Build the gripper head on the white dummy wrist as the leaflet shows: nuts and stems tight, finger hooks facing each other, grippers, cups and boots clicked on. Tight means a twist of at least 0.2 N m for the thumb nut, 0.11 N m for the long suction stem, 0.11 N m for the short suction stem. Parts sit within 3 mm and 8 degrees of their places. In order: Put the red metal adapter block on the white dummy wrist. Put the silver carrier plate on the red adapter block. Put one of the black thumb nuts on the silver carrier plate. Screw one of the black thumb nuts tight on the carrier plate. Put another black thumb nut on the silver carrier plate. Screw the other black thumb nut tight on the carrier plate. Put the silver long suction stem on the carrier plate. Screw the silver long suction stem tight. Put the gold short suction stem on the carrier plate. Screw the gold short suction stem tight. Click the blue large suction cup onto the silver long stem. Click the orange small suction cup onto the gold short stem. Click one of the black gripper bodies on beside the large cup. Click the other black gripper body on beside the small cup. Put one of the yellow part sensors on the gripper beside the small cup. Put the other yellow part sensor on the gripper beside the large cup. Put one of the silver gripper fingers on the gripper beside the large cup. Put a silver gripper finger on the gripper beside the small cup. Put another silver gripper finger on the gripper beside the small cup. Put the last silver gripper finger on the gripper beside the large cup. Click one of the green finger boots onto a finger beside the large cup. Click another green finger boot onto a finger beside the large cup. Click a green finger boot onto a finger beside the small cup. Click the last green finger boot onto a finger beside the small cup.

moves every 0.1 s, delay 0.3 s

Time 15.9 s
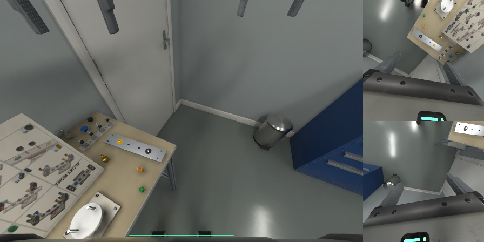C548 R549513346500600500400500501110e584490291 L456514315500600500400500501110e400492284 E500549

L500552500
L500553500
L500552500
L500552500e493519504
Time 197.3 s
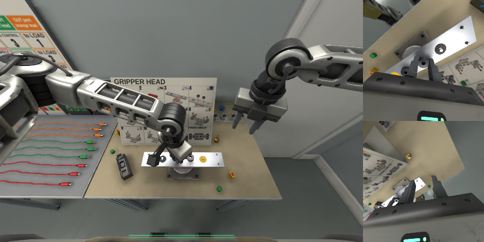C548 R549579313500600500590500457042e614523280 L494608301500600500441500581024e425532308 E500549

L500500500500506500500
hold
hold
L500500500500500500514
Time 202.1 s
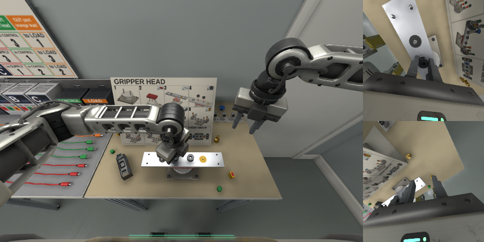C548 R549579313500600500590500457042e614523280 L493608301500600500561500579024e421556302 E500549

L500500499500554500500
L500500499500554500500e501485505
L500500499500554500500
L500500499500555500500
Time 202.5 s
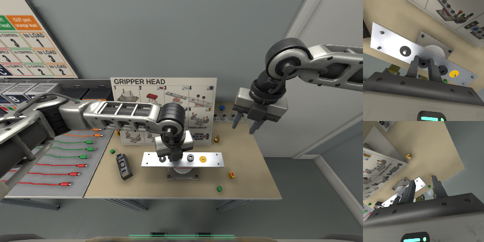C548 R549579313500600500590500457042e614523280 L494608301500600500599500514024e421552304 E500549

L499500499500555500500
L499500499500554500500
L499500499500554500500
L499500499500554500500
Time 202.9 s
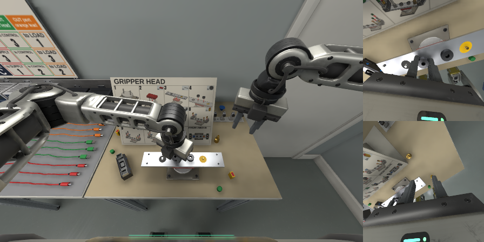C548 R549579313500600500590500457042e613523280 L494608301500600500578500438024e422546306 E500549

L499500499500554500500
L499500500500554500500
L499500500500554500500
L499500500500554500500
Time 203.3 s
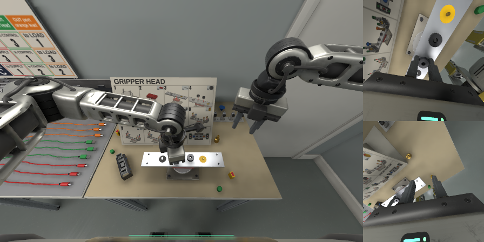C548 R549579313500600500590500457042e613523280 L494608301500600500509500400024e422542306 E500549

L499500500500554500500e503488502
L499500500500554500500
L499500500500554500500
L499500500500554500500
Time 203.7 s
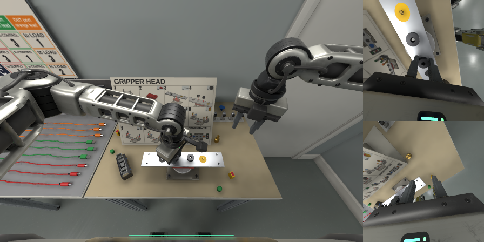C548 R549579313500600500590500457042e613523280 L494608301500600500434500425024e423539307 E500549

L500500500500555500500
L500500500500555500500
L500500500500554500500
L500500500500554500500
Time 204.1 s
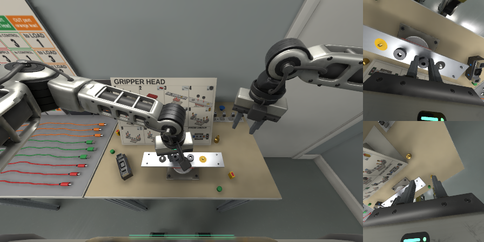C548 R549579313500600500590500457042e613523280 L494608301500600500400500496024e424535308 E500549

L500500500500554500500
L500500500500554500500
L500500500500554499500
L500500500500542499500e502492501
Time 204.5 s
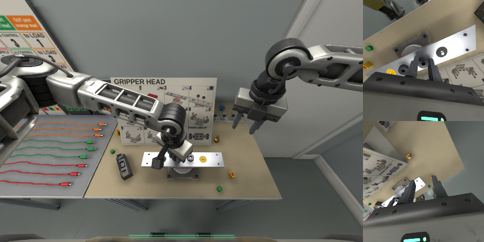C548 R549579313500600500590500457042e614523280 L493608301500600500429500570024e425532308 E500549

L500500500500521500500
hold
hold
L500500500500500500515
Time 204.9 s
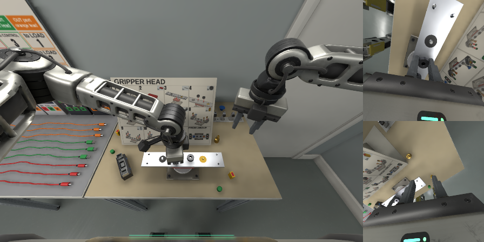C548 R549579313500600500590500457042e614523280 L493608301500600500495500600024e426529309 E500549

L500500500500500500512
hold
hold
L500500500500496500500
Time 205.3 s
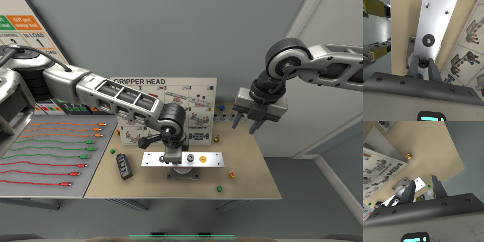C548 R549579313500600500590500457042e614523280 L493608301500600500501500600026e426529309 E500549

L500500500500477500500
L500499500500457500500
L500499500500448500500
L500500500500447500500
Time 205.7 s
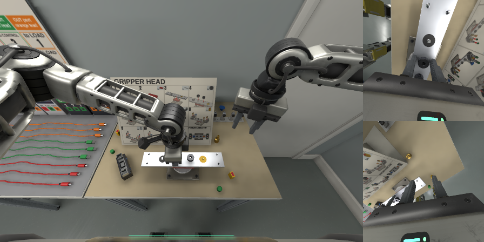C548 R549579313500600500590500457042e614523280 L493608301500600500498500600036e426529309 E500549

L500501500500446500500
L501500500500446500500
L500500500500446500500
L500500500500446500500
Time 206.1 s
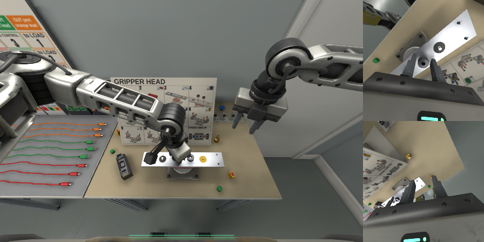C548 R549579313500600500590500457042e614523280 L493608301500600500434500575036e425532308 E500549

L500500500500446500500
L500500500500446500500e498505499
L500500500500447500500
L500500500500447500500
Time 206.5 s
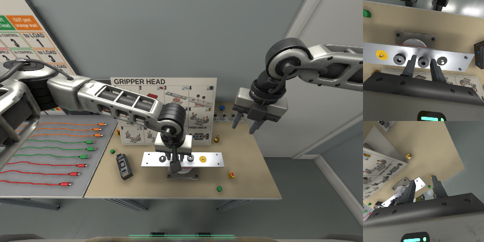C548 R549579313500600500590500457042e614523280 L494608301500600500400500503036e424535308 E500549

L500501500500446500500
L500500500500446500500
L500500500500446500500
L500500500500446500500
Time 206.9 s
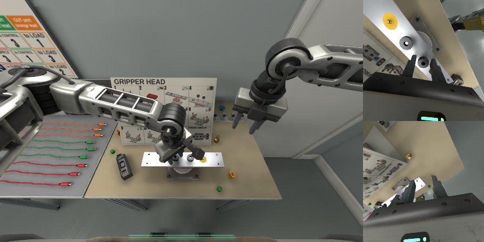C548 R549579313500600500590500457042e614523280 L494608301500600500428500430036e423538308 E500549

L500500500500447500500e498506498
L500500500500447500500
L500500500500446500500
L500500500500446500500
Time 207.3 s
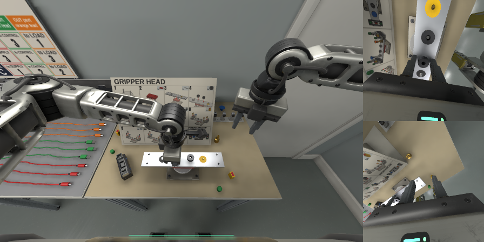C548 R549579313500600500590500457042e614523280 L493608301500600500501500400036e422543307 E500549

L500500500500446500500
L500500500500446500500
L500500500500446500500
L500500500500447500500
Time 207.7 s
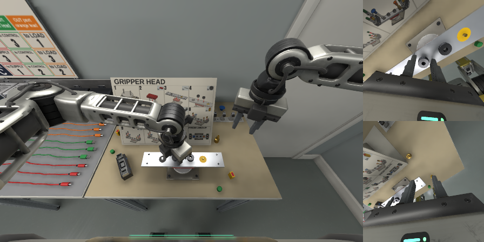C548 R549579313500600500590500457042e614523280 L494608301500600500573500432036e422546306 E500549

L500501500500447501500e501508498
L500500500500446501500
L500500500500446500500
L500500499500450500500
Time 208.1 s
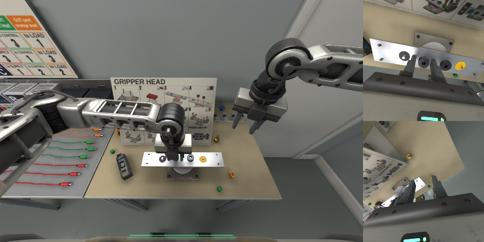C548 R549579313500600500590500457042e614523280 L493608301501600500600499505036e421551304 E500549

L500500500500469500500
L501500500500489500500
L500500500500498500500
L500500500500500500464
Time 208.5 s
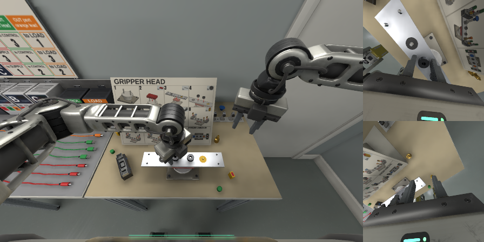C548 R549579313500600500590500457042e614523280 L493608301500600500567500575036e421556302 E500549

hold
hold
hold
L500500500500504500500
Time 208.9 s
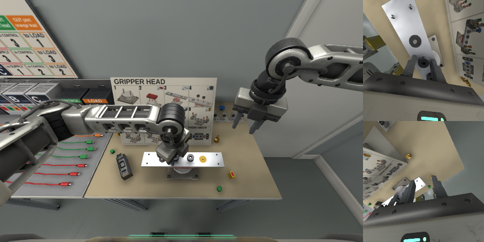C548 R549579313500600500590500457042e614523280 L494608301500600500559500581025e421556302 E500549

L500500500500523500500
L500500500500543500500
L500500500500552500500
L500500500500553500500
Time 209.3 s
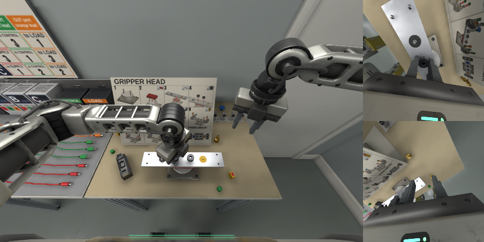C548 R549579313500600500590500457042e614523280 L494608301500600500560500580024e421556302 E500549

L500500500500553500500
L500500500500554500500e501486504
L500500500500554500500
L500500500500554500500
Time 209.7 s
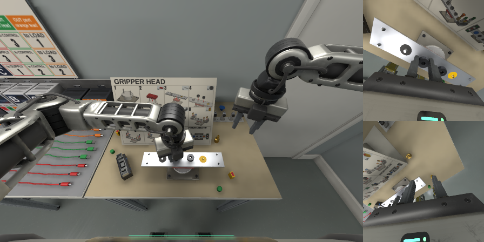C548 R549579313500600500590500457042e614523280 L494608301500600500598500521024e421552304 E500549

L500500500500554500500
L500500500500554500500
L500500500500554500500
L500500500500554500500
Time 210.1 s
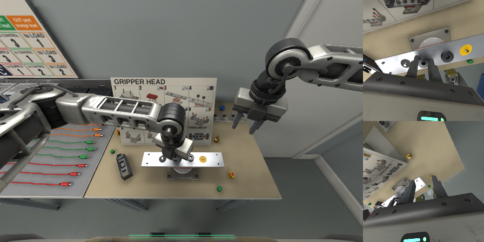C548 R549579313500600500590500457042e614523280 L494608301500600500583500444024e422547305 E500549

L500500500500554500500
L500500500500554500500e501488502
L500500500500553500500
L500500500500553500500
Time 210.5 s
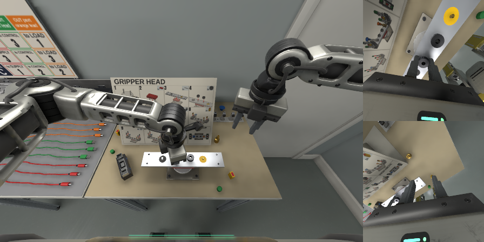C548 R549579313500600500590500457042e614523280 L494608301500600500516500401024e423543306 E500549

L500500500500554500500
L500500500500554500500
L500500500500554500500
L500500500500554500500
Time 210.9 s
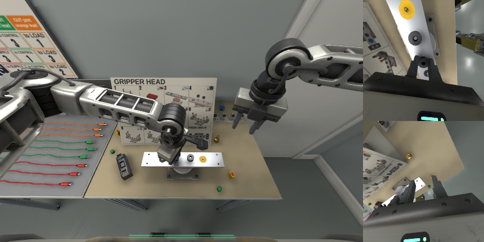C548 R549579313500600500590500457042e614523280 L494608301500600500441500420024e423539307 E500549

L500500500500554500500
L500500500500554500500
L500500500500554500500e502490501
L500500500500554500500
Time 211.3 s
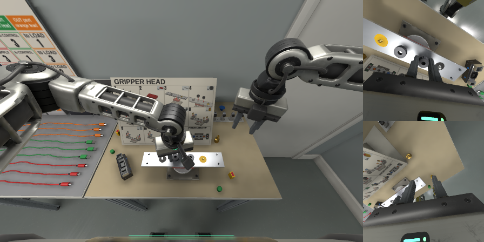C548 R549579313500600500590500457042e614523280 L494608301500600500401500488024e424536308 E500549

L500500500500554500500
L500500500500554500500
L500500500500554500500
L500500500500550500500
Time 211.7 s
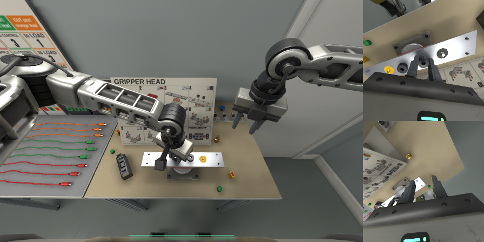C548 R549579313500600500590500457042e614523280 L494609301500600500423500563024e425532309 E500549

L500500500500531500500
L500500500500511500500
hold
hold
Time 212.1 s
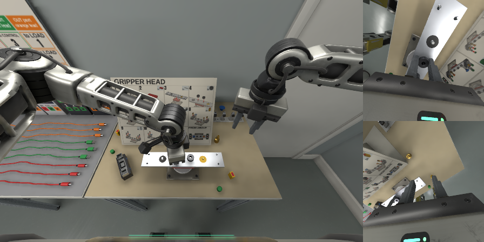C548 R549579313500600500590500457042e614523280 L494609301500600500490500600024e426530309 E500549

L500500500500500500514
L500500500500500500512
hold
hold
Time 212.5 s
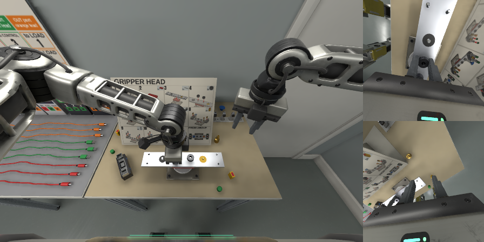C548 R549579313500600500590500457042e614523280 L494609301500600500500500600024e426529309 E500549

L500500500500496500500
L500500500500477500500
L500500500500458500500
L500500500500448500500e499503500
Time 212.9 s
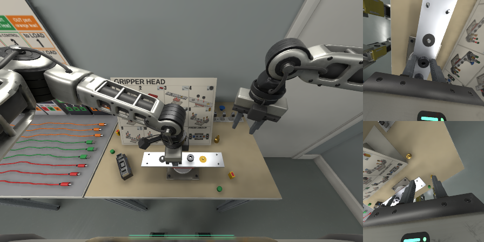C548 R549579313500600500590500457042e614523280 L494609301500600500500500600036e426529309 E500549

L499501500500446500500
L500500500500446500500
L500500500500446500500
L500500500500447500500
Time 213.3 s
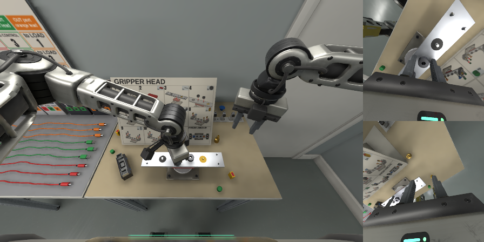C548 R549579313500600500590500457042e614523280 L494608301500600500450500586036e426530309 E500549

L500500500500447500500
L500500500500446500500
L500500500500446500500
L500500500500446499500
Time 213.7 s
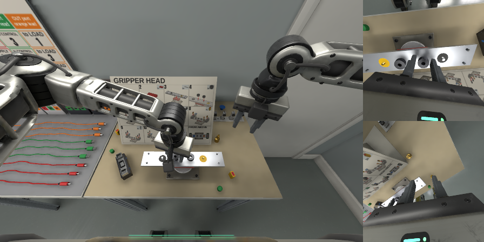C548 R549578313500600500590500457042e614523280 L493607301500600500403500524036e425533308 E500549

L500500500500446500500
L500500500500446500500
L501500500500447500500
L500500500500447500500
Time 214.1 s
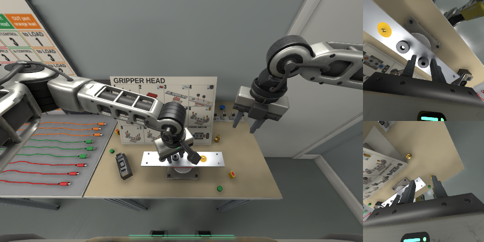C548 R549578313500600500590500457042e613523280 L494607301500600500416500446036e424536308 E500549

L500501500500446500500
L500500500500446500500
L500500500500446500500e498506497
L500500500500446500500
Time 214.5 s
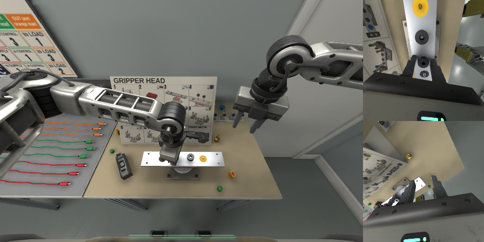C548 R549578313500600500590500457042e613523280 L494607301500600500481500402036e423540307 E500549

L500501500500446500500
L500501500500446500500
L499500500500447500500
L500500500500447500500
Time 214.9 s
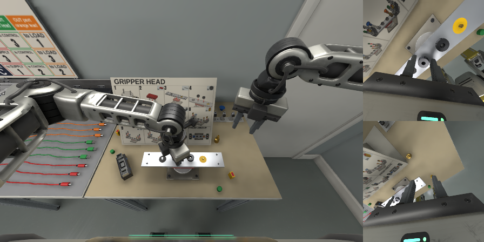C548 R549579313500600500590500457042e614523280 L494609301500600500558500418036e422545306 E500549

L500500500500446500500
L500500500500446500500e501509497
L500500499500446500500
L500500500500446501500
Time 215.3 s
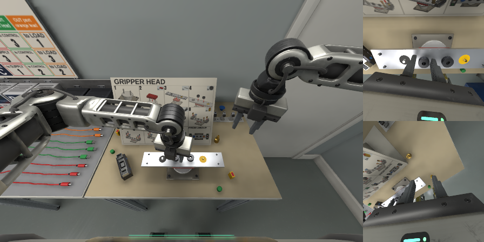C548 R549579313500600500590500457042e614523280 L493609301500600500599500485036e421550304 E500549

L500500500500450500500
L500500500500469500500
L500500500500489500500
hold
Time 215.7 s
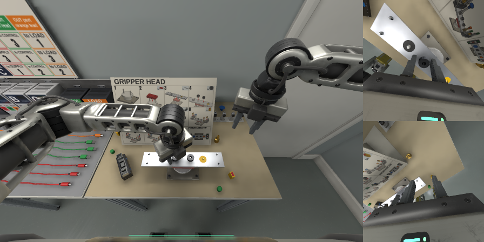C548 R549579313500600500590500457042e614523280 L493609301500600500579500562036e421555303 E500549

L500500500500500500464
hold
hold
hold
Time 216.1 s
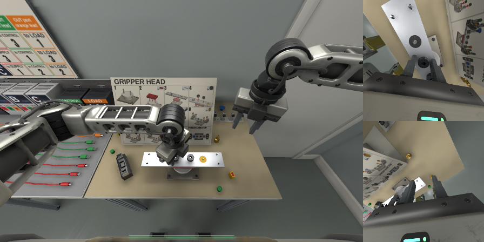C548 R549579313500600500590500457042e614523280 L493609301500600500559500581036e421557302 E500549

L500500500500504500500
L500500499500523500500
L500500499500543500500
L500500499500552500500
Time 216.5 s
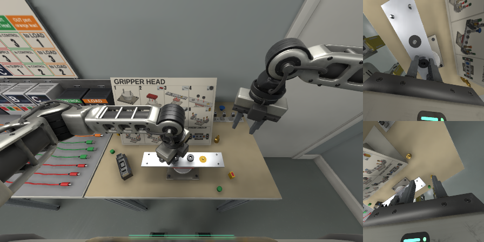C548 R549579313500600500590500457042e613523280 L494609301500600500559500581024e421557302 E500549

L500500499500554500500
L500500499500554500500e501485505
L500500499500554500500
L500500499500554500500
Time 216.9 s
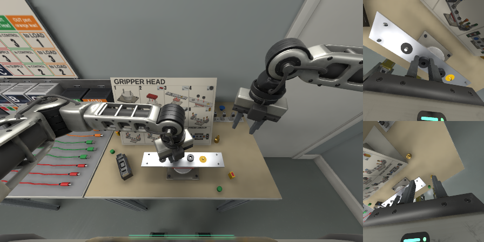C548 R549579313500600500590500457042e614523280 L494609301500600500595500531024e421553303 E500549

L500500499500554500500
L500500499500554500500
L500500499500554500500
L500500499500554500500
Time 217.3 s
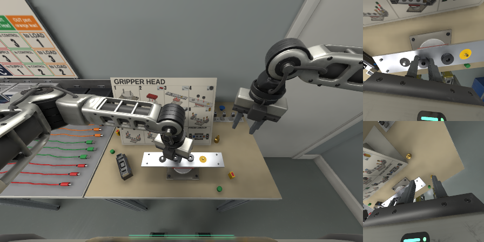C548 R549579313500600500590500457042e614523280 L494609301500600500588500452024e422548305 E500549

L500500500500554500500
L500500500500554500500
L499500500500554500500e502487503
L500500500500554500500
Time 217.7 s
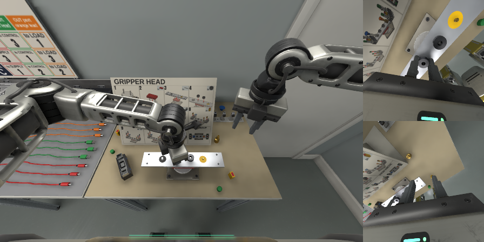C548 R549579313500600500590500457042e613523280 L494609301500600500526500404024e422544306 E500549

L500500500500554500500
L500500500500554500500
L500500500500553500500
L500500500500553500500
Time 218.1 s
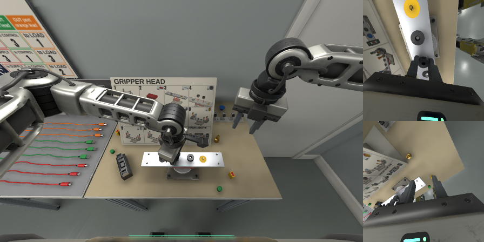C548 R549579313500600500590500457042e613523280 L494609301500600500448500414024e423539307 E500549

L500500500500554499500
L500500500500554499500
L500500500500554500500
L500500500500554500500
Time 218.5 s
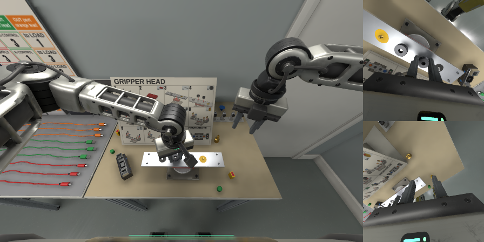C548 R549579313500600500590500457042e613523280 L494609301500600500403500478024e424536308 E500549

L500500500500554500500e503490501
L500500500500554500500
L500500500500554500500
L500500500500554499500
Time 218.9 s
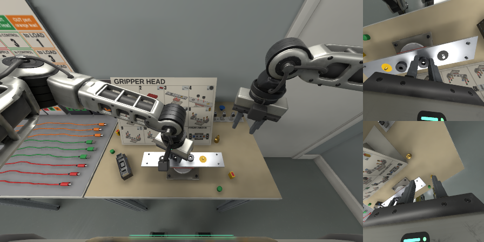C548 R549579313500600500590500457042e614523280 L494609301500600500417500555024e425533308 E500549

L500500500500550499500
L500500500500531500500
L500500500500511500500
L500500500500502500500
